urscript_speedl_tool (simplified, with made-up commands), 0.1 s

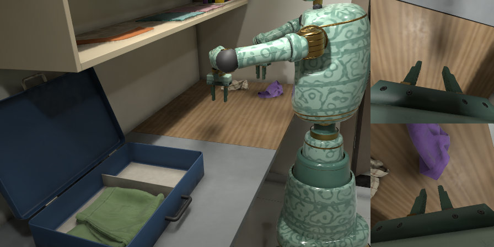R 393 618 2053, 0 100 -1, 69 -1 -73, 29. L 115 586 1644, -3 100 2, -90 -3 44, 50. Base. Camera 748, -3 39 92, 100 9 0

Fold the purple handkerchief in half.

right: speedl(in_tool([0.010, 0.019, 0.135, 0.00, -0.01, -0.08]), a=5)
right: rq_move(189)
left: speedl(in_tool([0.000, 0.000, 0.000, 0.00, 0.00, 0.00]), a=5)
left: rq_move(139)
set_base([0.000, 0.000, 0.00])
